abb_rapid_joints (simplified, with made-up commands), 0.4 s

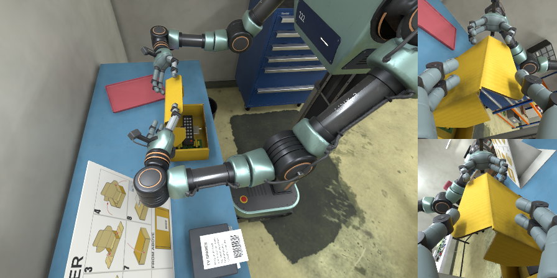R joints 25 8 67 90 -98 54, 532 -74 210, -8 99 -14, 62 -6 -78, 72, tips 0 -45 145, 12 44 146, -12 44 146. L joints 29 9 62 90 -102 51, 537 87 210, -12 -98 -14, -62 -3 78, 72, tips 0 45 145, 12 -44 147, -12 -44 147. Torso joints 783. Base. Camera 495 501 662, -13 -58 -81, -99 14 6
T_ROB_R: MoveAbsJ [25.2,8.3,67.3,89.9,-98.1,53.6], v10, fine, tool0;
T_ROB_R: g_MoveTo 71.9;
T_ROB_R: Set_thumb [0.0,-44.9,145.4];
T_ROB_R: Set_index [11.5,43.8,146.3];
T_ROB_R: Set_middle [-11.5,44.2,146.3];
T_ROB_L: MoveAbsJ [28.8,9.2,61.6,90.1,-101.5,51.1], v10, fine, tool0;
T_ROB_L: g_MoveTo 72.4;
T_ROB_L: Set_thumb [0.0,45.1,145.5];
T_ROB_L: Set_index [11.5,-44.4,146.5];
T_ROB_L: Set_middle [-11.5,-44.4,146.5];
Set_torso [783.4];
Set_base [0.0,0.0,0.0];

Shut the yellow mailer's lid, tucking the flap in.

T_ROB_R: MoveAbsJ [24.3,8.5,68.5,89.4,-97.5,53.1], v20, fine, tool0;
T_ROB_R: g_MoveTo 50.6;
T_ROB_R: Set_thumb [0.0,-32.9,145.4];
T_ROB_R: Set_index [11.5,31.7,146.3];
T_ROB_R: Set_middle [-11.5,32.2,146.3];
T_ROB_L: MoveAbsJ [29.6,9.0,60.4,89.0,-102.4,49.8], v20, fine, tool0;
T_ROB_L: g_MoveTo 51.3;
T_ROB_L: Set_thumb [0.0,33.1,145.5];
T_ROB_L: Set_index [11.5,-32.3,146.5];
T_ROB_L: Set_middle [-11.5,-32.3,146.5];
